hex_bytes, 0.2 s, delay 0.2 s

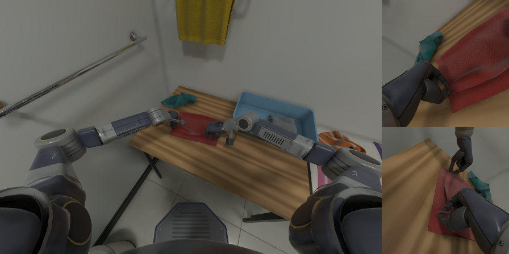R 108 587 379, -6 100 3, -87 -7 49, 0, tips 16 39 123, 17 56 124, 7 45 63, -10 43 56, -22 42 51. L -95 589 467, 1 100 4, -27 4 -96, 0, tips 15 -38 124, 17 -55 124, 7 -45 63, -10 -43 56, -22 -42 51. Base. Head 0 52. Camera 617, 0 79 61, 100 0 0

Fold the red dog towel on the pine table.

8137E68097FF80C745FE68008008008008008008008008008008008008008008007F981F80E800800800FFF800800800800800800800800800800800800800800800800800800800800
